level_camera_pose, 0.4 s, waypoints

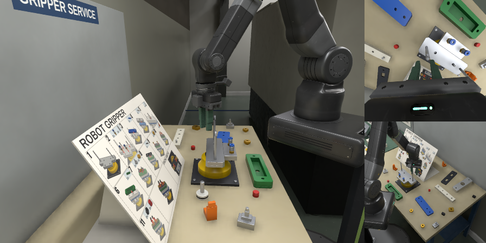R 75 271 753, 1 100 0, 52 -1 -85, 25. Base. Camera 1201, -1 32 95, 100 3 0
R519568438501600500552499415025 B500500500

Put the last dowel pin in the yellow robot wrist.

R496581470500600500569500427025
